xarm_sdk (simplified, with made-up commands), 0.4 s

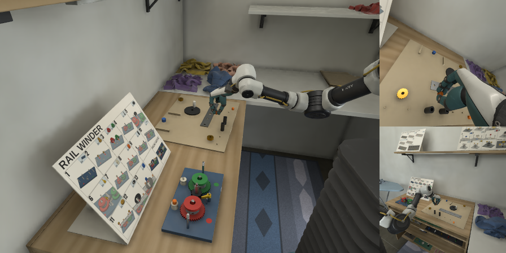R 486 -499 111, 2 -3 -100, 82 -57 3, 4, tips 16 37 124, 24 55 125, 6 57 125, -10 43 56, -22 42 51. Base. Camera 577 462 642, 3 -84 -54, -100 -4 0
arm.set_servo_cartesian([486.3, -498.5, 110.9, 178.3, 0.8, 55.3])
arm.set_gripper_position(34)
arm.move_thumb(15.8, 36.8, 124.1)
arm.move_index(24.1, 54.7, 125.3)
arm.move_middle(6.1, 56.6, 125.3)
arm.move_ring(-9.7, 42.9, 55.9)
arm.move_little(-21.9, 41.9, 50.9)
base.move(0.0, 0.0, 0.0)

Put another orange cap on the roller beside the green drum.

arm.set_servo_cartesian([518.1, -413.5, 109.6, 178.3, 1.4, 72.9])
arm.set_gripper_position(0)
arm.move_thumb(16.7, 50.3, 119.3)
arm.move_index(22.6, 48.1, 123.3)
arm.move_middle(5.7, 48.9, 121.5)
arm.move_ring(-9.8, 43.1, 55.7)
arm.move_little(-21.6, 41.9, 50.9)
